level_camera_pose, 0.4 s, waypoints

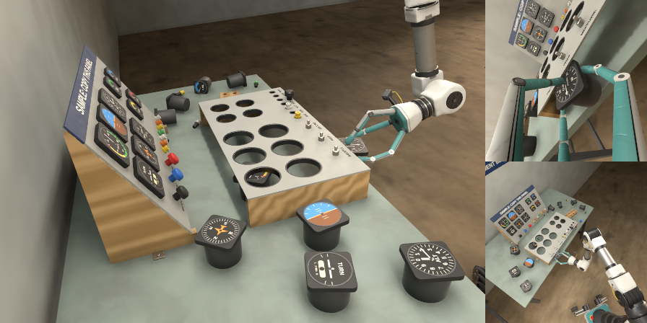R 238 518 874, -92 30 -27, 28 96 9, 54, tips 0 -11 193, 42 15 199, -42 16 199. Base. Camera 1392, -4 53 85, 100 8 0
R559629469408530473528596509054t500500500i500500500m500500500 B500500500

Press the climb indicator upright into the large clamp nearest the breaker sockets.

R574627469408530473528596508041t500494502i472493495m527493495
